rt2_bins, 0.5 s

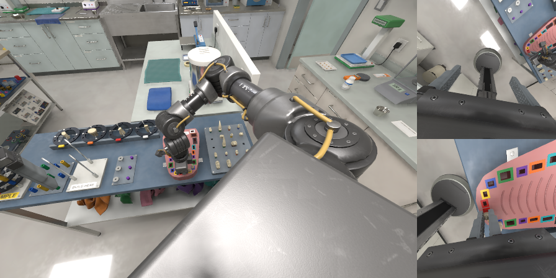R 414 -221 59, 0 0 -100, 79 -62 0, 11. L 371 112 463, 0 0 -100, 0 -100 0, 110. Base. Head -47 52. Camera 102 -55 715, 43 -45 -78, -73 -69 0

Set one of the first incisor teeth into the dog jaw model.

0 128 128 120 128 128 128 255 128 128 128 128 128 128 0 128 128 128 128 128
